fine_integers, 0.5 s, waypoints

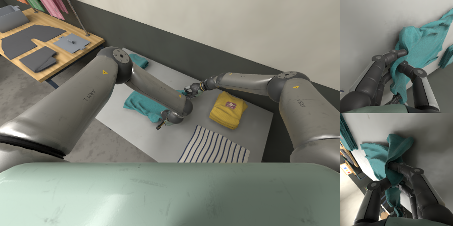R 682 -110 889, 23 63 -74, -42 -62 -66, 0, tips 0 3 140, 23 -7 142, 0 16 150, -23 -8 140. L 484 32 891, 40 26 -88, 64 60 47, 0, tips 0 1 142, 23 12 141, 0 -13 150, -23 9 142. Base. Head 0 60. Camera 123 -2 1593, 49 0 -87, 0 -100 0
68223,-10980,88910,-23233,6360,-750,0,0,341,13978,2303,-704,14155,0,1560,14988,-2303,-777,14041,48416,3215,89135,11463,25681,6016,0,0,120,14247,2303,1199,14056,0,-1274,14987,-2303,915,14189,0,0,0,8,10499

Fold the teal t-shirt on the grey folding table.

66438,-13526,86008,-23435,6644,-1179,0,0,1495,13266,2303,-645,14141,0,-836,13967,-2303,-696,14114,46744,652,85910,11642,25526,5962,34,0,-1676,13088,2303,1169,14117,0,1005,14016,-2303,1247,13987,-24,-34,-1,17,10473
